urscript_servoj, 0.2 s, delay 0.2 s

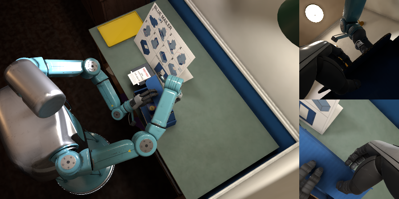R joints 88 17 -59 60 62 -105 44, 584 -149 208, -51 8 -85, 84 -13 -52, 42, tips 15 19 124, 21 76 125, 4 77 126. L joints 71 -3 -114 75 -57 -97 118, 557 -89 193, 98 -16 -6, -6 1 -100, 34, tips 15 -24 124, 21 -73 122, 3 -72 124. Torso joints 289. Base. Camera 250 -521 1407, 21 33 -92, 86 -51 1
servoj([1.5356, 0.2944, -1.0300, 1.0512, 1.0894, -1.8259, 0.7757]) # right
rq_move(143) # right
set_thumb([0.015, 0.019, 0.124]) # right
set_index([0.021, 0.076, 0.125]) # right
set_middle([0.004, 0.077, 0.126]) # right
servoj([1.2330, -0.0463, -1.9968, 1.3031, -0.9999, -1.6910, 2.0651]) # left
rq_move(165) # left
set_thumb([0.015, -0.024, 0.124]) # left
set_index([0.021, -0.073, 0.122]) # left
set_middle([0.003, -0.072, 0.124]) # left
set_torso([0.289])
set_base([0.000, 0.000, 0.0000])

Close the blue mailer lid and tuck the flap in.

servoj([1.5214, 0.3130, -1.0303, 1.0997, 1.0799, -1.8147, 0.7970]) # right
rq_move(183) # right
set_thumb([0.015, 0.025, 0.123]) # right
set_index([0.021, 0.073, 0.125]) # right
set_middle([0.004, 0.073, 0.125]) # right
servoj([1.1147, 0.2376, -1.8553, 1.6614, -1.2068, -1.6405, 1.8982]) # left
rq_move(178) # left
set_thumb([0.015, -0.025, 0.124]) # left
set_index([0.021, -0.069, 0.125]) # left
set_middle([0.005, -0.070, 0.125]) # left
set_torso([0.288])
